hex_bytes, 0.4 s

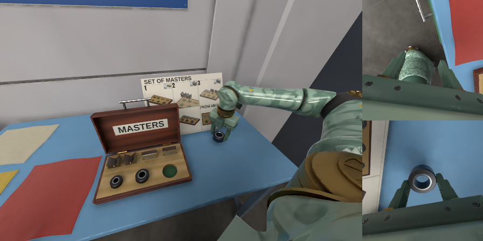R 178 403 405, 0 100 0, 74 0 -67, 56. L -403 352 -41, 0 100 1, 36 -1 93, 70. Base. Head -38 38. Camera 1261, 0 62 79, 100 0 0

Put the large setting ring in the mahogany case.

4EE7FE6758028047A09688008008008008008005E2800800800800800
